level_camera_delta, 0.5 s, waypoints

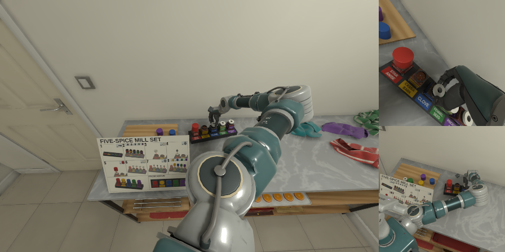R 167 597 627, 5 99 -15, -39 16 91, 29, tips 15 24 125, 24 68 125, 6 68 126, -10 43 56, -22 42 51. Base. Head -70 45. Camera 708, 0 71 71, 100 0 0

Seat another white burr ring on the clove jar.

R498504503506500503485t501511497i499495499m500495498r500499501l501499500 B501500500 E504500
